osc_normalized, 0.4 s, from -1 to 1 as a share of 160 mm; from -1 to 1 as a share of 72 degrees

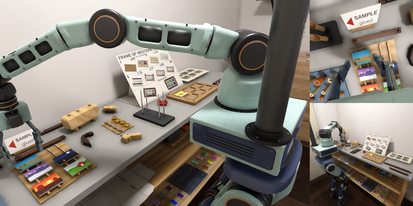R 567 460 60, 7 1 -100, 3 -100 0, 85. Base. Camera -164 573 477, 62 -66 -41, -75 -66 -6

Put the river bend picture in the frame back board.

[0.019, 0.002, -0.126, 0.000, 0.000, 0.000, -0.23, 0.000, 0.000, 0.000]
